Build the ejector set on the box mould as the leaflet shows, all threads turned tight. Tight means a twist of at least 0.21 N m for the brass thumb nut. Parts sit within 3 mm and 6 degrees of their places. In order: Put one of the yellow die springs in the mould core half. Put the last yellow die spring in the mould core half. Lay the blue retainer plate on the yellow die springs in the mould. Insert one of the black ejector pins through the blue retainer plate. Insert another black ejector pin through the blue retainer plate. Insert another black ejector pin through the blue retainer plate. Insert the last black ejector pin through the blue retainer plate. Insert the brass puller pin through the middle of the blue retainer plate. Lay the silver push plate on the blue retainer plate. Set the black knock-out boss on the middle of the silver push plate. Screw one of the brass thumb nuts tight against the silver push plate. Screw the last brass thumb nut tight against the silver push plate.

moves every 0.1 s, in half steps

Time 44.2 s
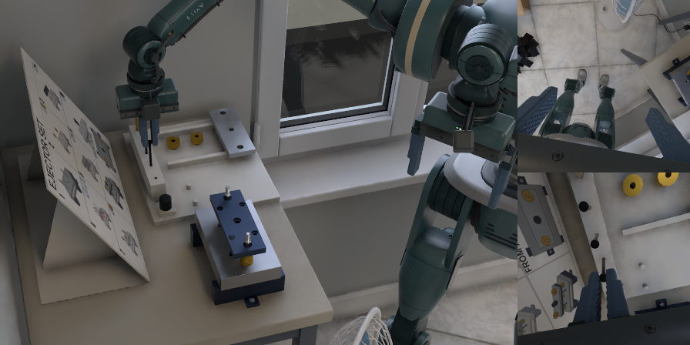C541 R455762580500600500595500530008e512671612 L576698478501600500415501552110e645654452

R502412498
R507404493
R523410472500500500500
R544424448
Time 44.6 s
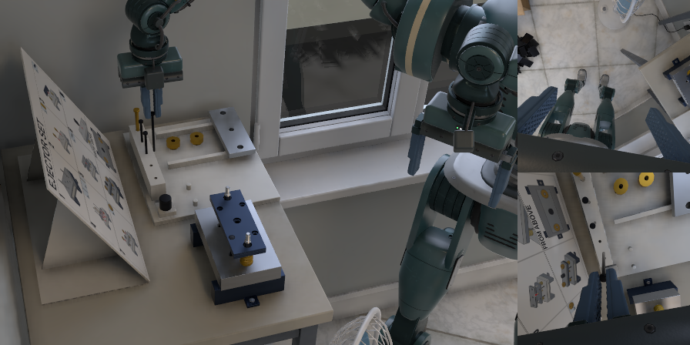C541 R459743576499600500595501530008e517659613 L576698478501600500415501552110e645654452

R560448430e520448486
R567470419
R570480415
R569480417
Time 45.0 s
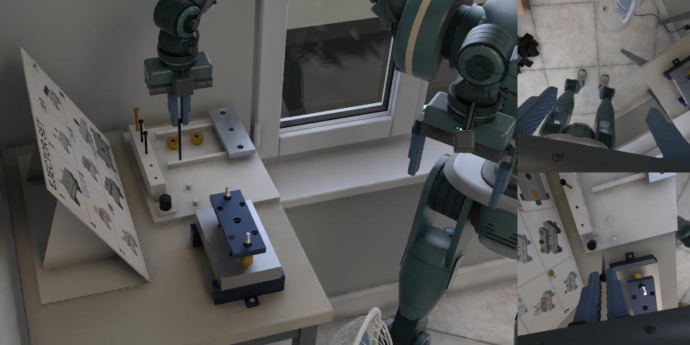C541 R474736559499600500595501530008e521649609 L576698477501600500415501552110e645654452

R570480415
R570480415e500472462
R570480415
R570480415
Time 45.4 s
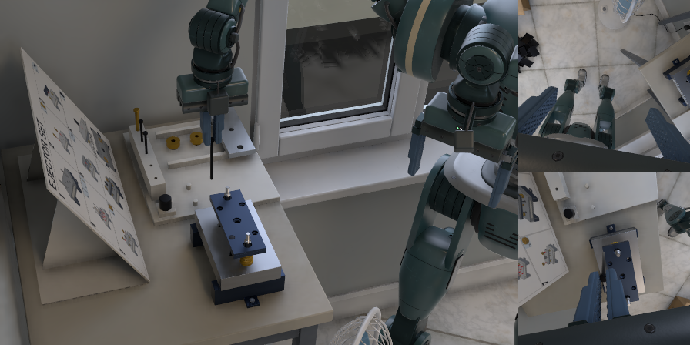C541 R489731540499600500595501530008e521643601 L576698477501600500415501552110e645653452

R569480417
R567482419500500498500
R563498422e488492442
R554518433e479510451
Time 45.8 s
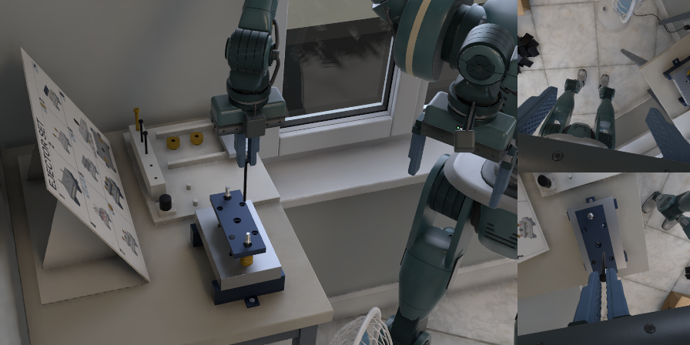C541 R504730523500600501595500531008e520639589 L576698477501600500415501552110e645653452

R533526459e477520471
R510524485e481522492
R500514498e488514501
Re496506502
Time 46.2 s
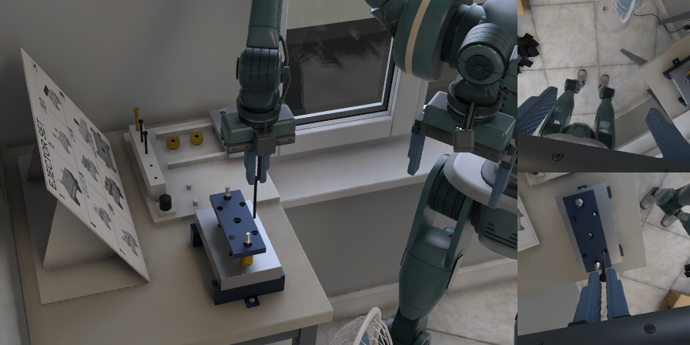C541 R506734520500600500595500531008e516642585 L576698478501600500415501552110e645653452

hold
hold
R500512498
R502522496498500502500
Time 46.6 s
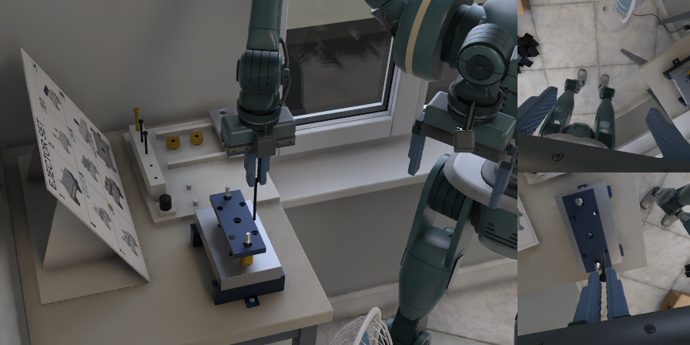C541 R507735520500600500595500531008e516643585 L576698478501600500415501552110e645653452

R503524494
R502522496498500500500
R500522498
R500524500
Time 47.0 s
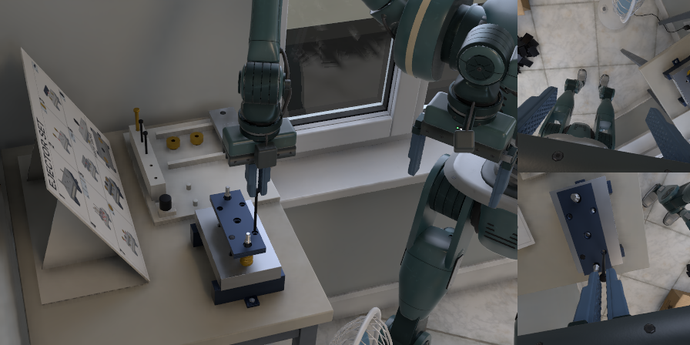C541 R507740519500600499595501531008e515644583 L576698477501600500415501552110e645653452

R500526500
R500526500
R500532500
R500538500
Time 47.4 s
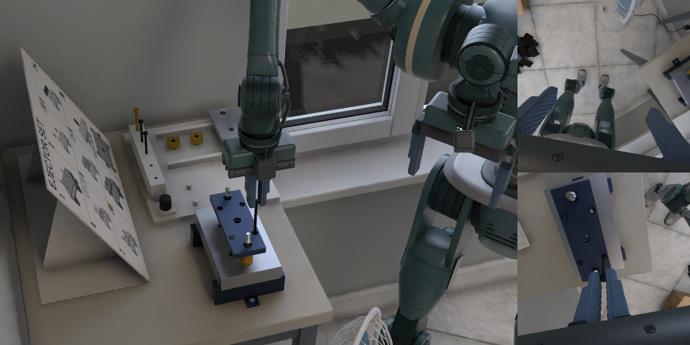C541 R507747519500600499595501531008e513646580 L576698477501600500415501552110e645653452

R500542500
R500546500
R500552500
R500554500
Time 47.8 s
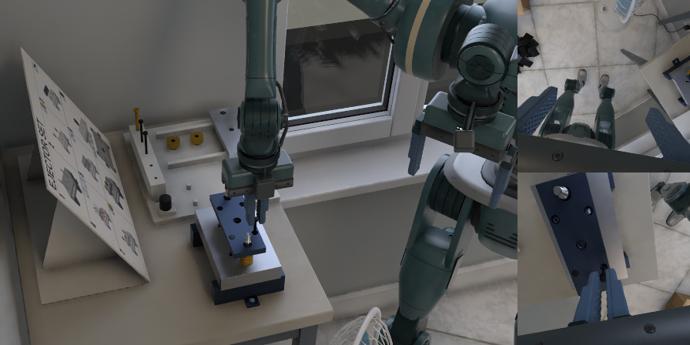C541 R507758519500600499595501531008e511650574 L576698477501600500415501552110e645653452

R500544500
R500528500
R500512500
hold
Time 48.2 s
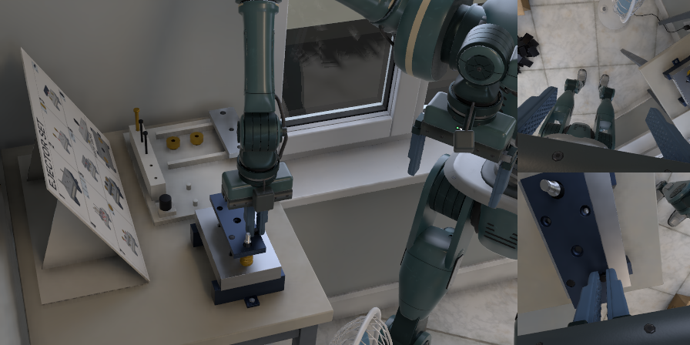C541 R507763519500600498595501531008e509653571 L576698477501600500415501552110e645653452

hold
R500500500500502500514
hold
hold
hold
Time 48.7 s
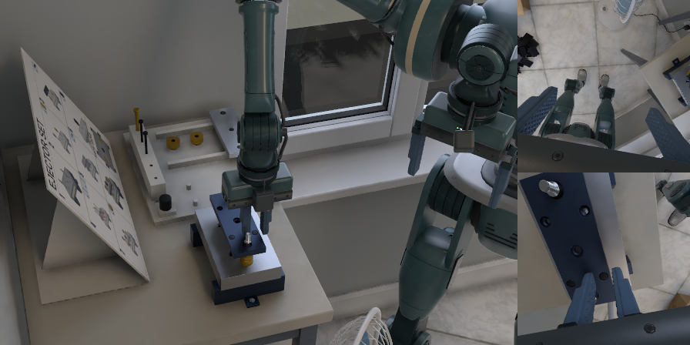C541 R507763519500600498595501530022e509653570 L576698477501600500415501552110e645653452

R500496502
R495472506
R491448513
R472444537
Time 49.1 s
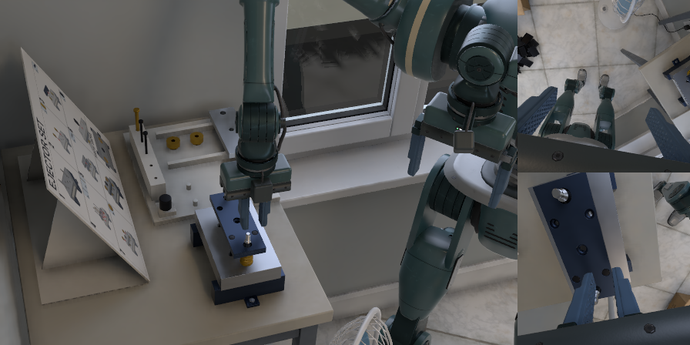C541 R506757520500600498595501530022e510650576 L576698477501600500415501552110e645653452

R453458561500498500503
R441480576
R439498582502500500500
R438506584e511514562
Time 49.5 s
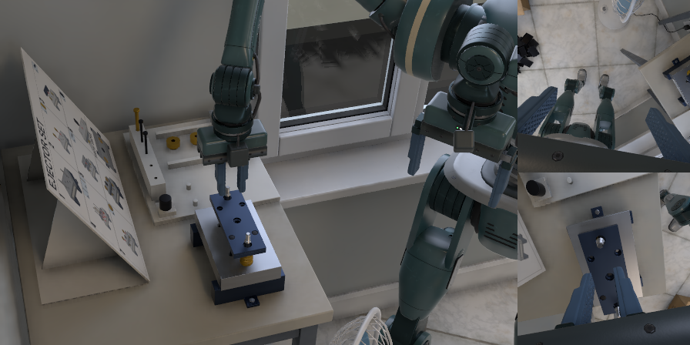C541 R494752535500600498595501530025e512653595 L576698478501600500415501552110e645654452

R436506584e514510552
R434506583e515510546
R434506585e514510540
R434504585e511508531
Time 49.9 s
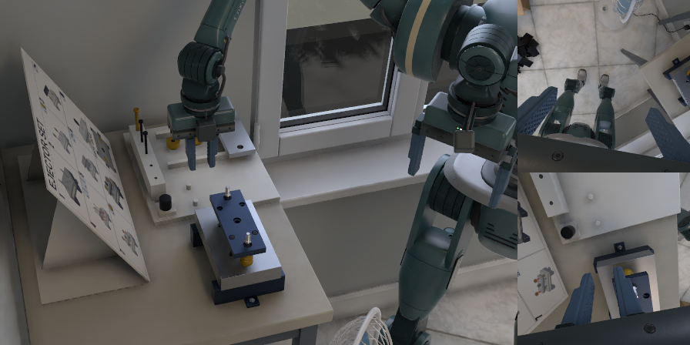C541 R480753553500600499595501530025e515655605 L576698477501600500415501552110e645654452

R434504583
R434504583
R434506583
R436506584
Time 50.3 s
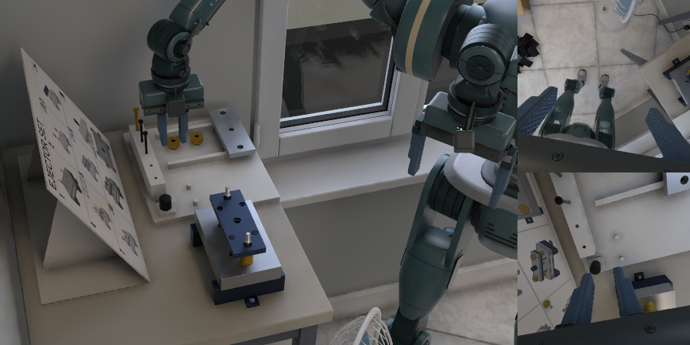C541 R466754572500600499595500530025e516658611 L576698477501600500415501552110e645653452

R436506584
R441512576
R449520563
R470522539
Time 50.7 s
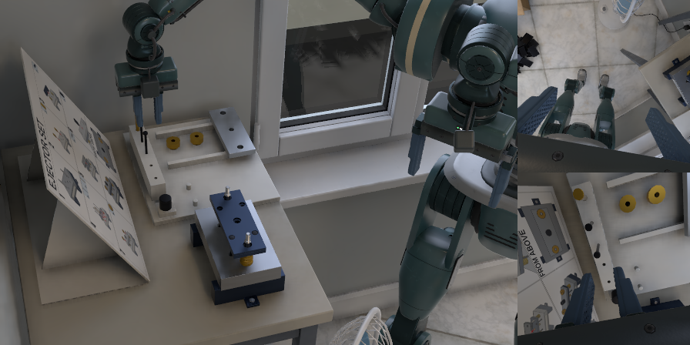C541 R453757588500600499595500530025e515666613 L576698478501600500415501552110e645653452

R488520517
R498512502
hold
hold
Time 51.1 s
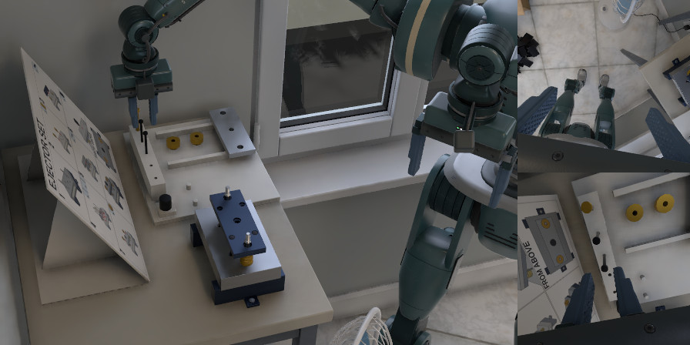C541 R452759590500600499595500530025e514668613 L576698477501600500415501552110e645653452

R500500500
hold
R502508500
R502518500
R502524500
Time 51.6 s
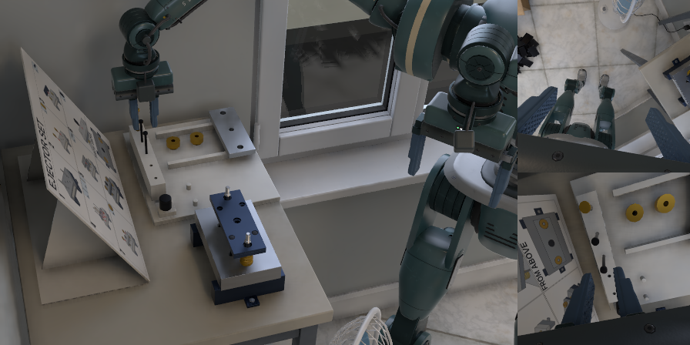C541 R452761590500600500595500530025e513669613 L576698477501600500415501552110e645653452

R500524500
R500520500
R500514500
R500508500
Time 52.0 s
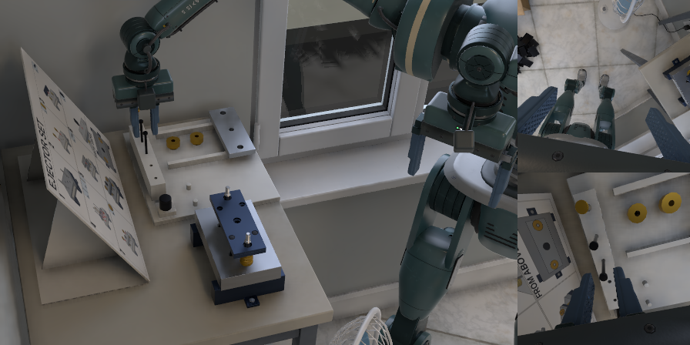C541 R452766590500600500595500530025e512672613 L576698477501600500415501552110e645653452

hold
hold
R500498500500498500475
hold
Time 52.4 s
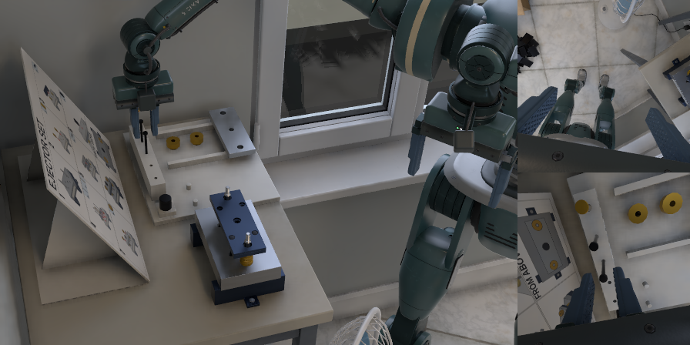C541 R452766590500600500595500531020e512672613 L576698477501600500415501552110e645653452

hold
hold
hold
hold
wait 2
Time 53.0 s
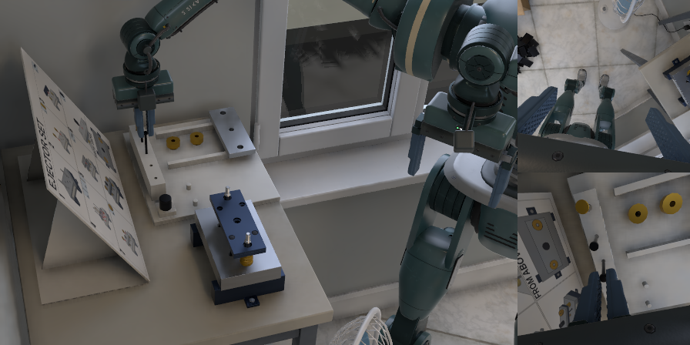C541 R452766590500600500595500531008e512672613 L576698477501600500415501552110e645653452

R500472500
R500440500
R502414498
R505404492
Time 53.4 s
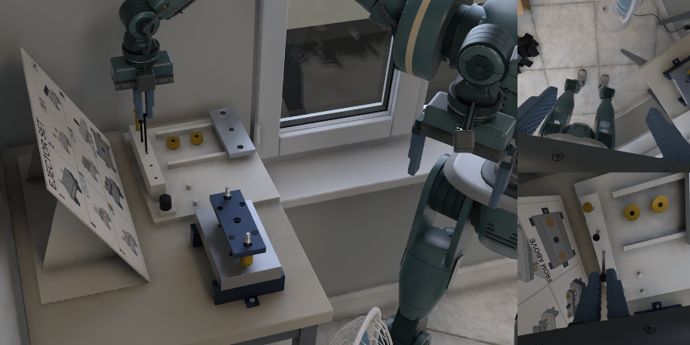C541 R452752590499600500595501531008e515665614 L576698477501600500415501552110e645653452

R519410470
R536426448
R552450427
R560470416
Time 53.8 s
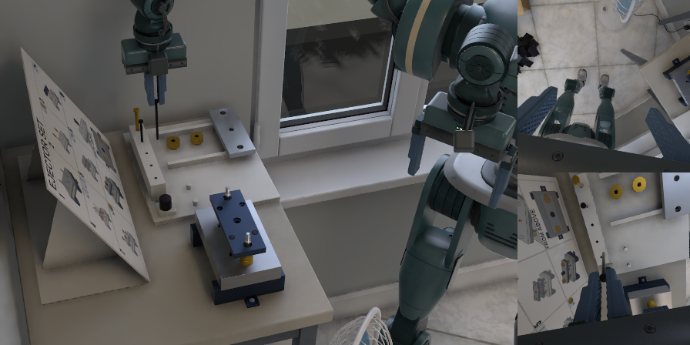C541 R461738577499600500595501531008e520653613 L576698477501600500415501552110e645653452

R562480410e509464475
R560482410500502498500
R560482410
R562482410
